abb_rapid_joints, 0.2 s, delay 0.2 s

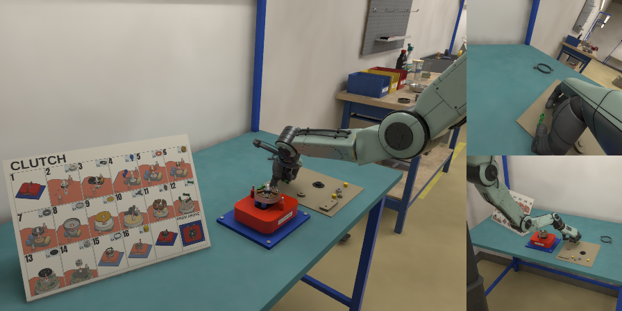R joints -11 27 48 -38 -52 88, 747 41 18, 22 12 -97, 58 -82 3, 24, tips 22 26 128, 22 86 131, 8 53 89, -13 49 79. Torso joints 841. Base. Camera -148 694 587, 81 -43 -39, -46 -89 3
MoveAbsJ [-11.0,27.3,48.3,-38.2,-52.4,87.8], vmax, fine, tool0;
g_MoveTo 23.8;
Set_thumb [22.3,26.3,128.4];
Set_index [22.3,85.9,130.5];
Set_middle [8.2,52.6,89.1];
Set_ring [-13.3,48.8,79.2];
Set_torso [841.1];
Set_base [0.0,0.0,0.0];

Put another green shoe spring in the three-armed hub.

MoveAbsJ [-11.0,28.3,44.7,-39.5,-50.2,90.1], vmax, fine, tool0;
g_MoveTo 23.7;
Set_thumb [22.4,26.2,128.4];
Set_index [21.8,85.8,130.5];
Set_middle [8.2,52.6,89.2];
Set_ring [-13.3,48.7,78.9];
